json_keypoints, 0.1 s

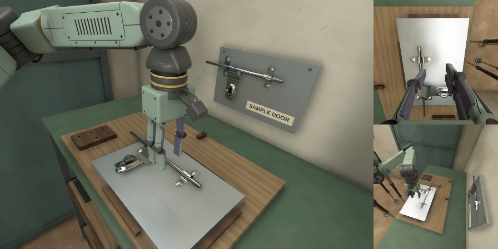R 615 -14 144, 0 0 -100, -100 -8 0, 44. Camera 423 -295 406, 56 66 -49, 78 -62 6
{"arm": {"points": [614.6, -14.5, 264.5, 646.5, -11.7, 144.5, 582.5, -16.8, 144.5]}}

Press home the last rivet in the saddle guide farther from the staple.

{"arm": {"points": [605.3, -8.6, 277.5, 648.9, -5.3, 157.4, 561.5, -12.2, 157.5]}}
